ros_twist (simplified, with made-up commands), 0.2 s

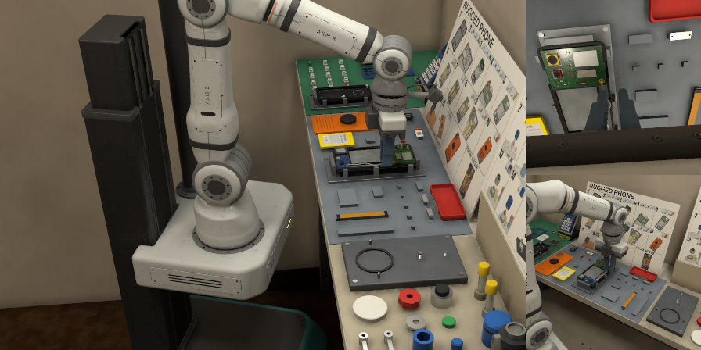R 410 29 53, -3 -1 -100, 31 -95 0, 13. Camera 584 -1363 930, -25 80 -55, 96 26 -6

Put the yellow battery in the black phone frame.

twist: {linear: {x: -0.041, y: -0.064, z: -0.023}, angular: {x: 0.03, y: -0.09, z: 0.00}}
gripper: {position: 0.013}
